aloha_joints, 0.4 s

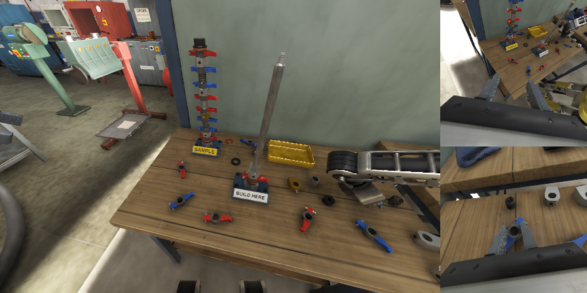R joints 97 63 -129 113 -128 102 149, 357 -460 40, -3 -77 -64, -100 4 0, 28. L joints 58 115 -46 112 149 -68 122, 337 372 304, 44 -63 -64, -82 -57 0, 56. Torso joints 307. Base. Head 0 42. Camera 124 0 448, 75 0 -66, 0 -100 0
[1.004, 2.013, -0.807, 1.948, 2.593, -1.186, 2.127, 0.51, 1.691, 1.107, -2.249, 1.981, -2.238, 1.774, 2.609, 0.26, 0.307, 0.000, 0.000, 0.000, 0.000, 0.727]

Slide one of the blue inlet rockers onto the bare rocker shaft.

[1.004, 2.013, -0.807, 1.948, 2.593, -1.186, 2.127, 0.51, 1.862, 1.161, -2.189, 2.177, -2.286, 1.850, 2.366, 0.17, 0.308, 0.000, 0.000, 0.000, 0.000, 0.725]
